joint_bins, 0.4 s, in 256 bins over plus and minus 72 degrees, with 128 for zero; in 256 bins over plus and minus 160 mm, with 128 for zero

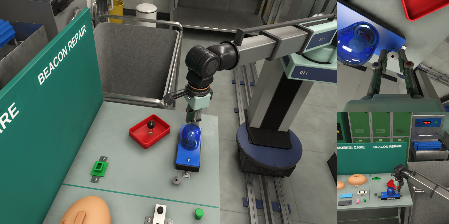R joints 45 97 178 178 0 -97 -166, 626 -568 66, 0 0 -100, -85 -52 0, 23. Torso joints 563. Camera 1228 -602 651, -73 -6 -68, -13 99 6

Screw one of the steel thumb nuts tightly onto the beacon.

128 127 128 128 128 129 128 36 128
